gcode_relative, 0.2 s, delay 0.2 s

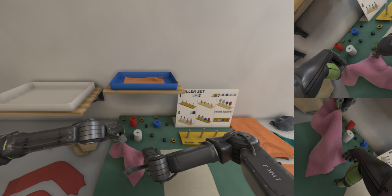R 379 1 52, 1 0 -100, 98 22 1, 74, tips 15 2 125, 21 92 125, 4 92 126, -12 92 121, -27 91 109. L 435 140 156, 2 0 -100, -96 27 -2, 0, tips 15 -53 119, 22 -58 126, 4 -56 125, -12 -50 122, -28 -52 109. Base. Head 0 32. Camera 112 1 613, 85 0 -52, 0 -100 0

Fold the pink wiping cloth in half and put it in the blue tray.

T1 G91 G1 X0.0 Y0.0 Z0.0 A0.0 B0.0 C0.0 S74.7
T2 G91 G1 X-0.4 Y1.2 Z-1.3
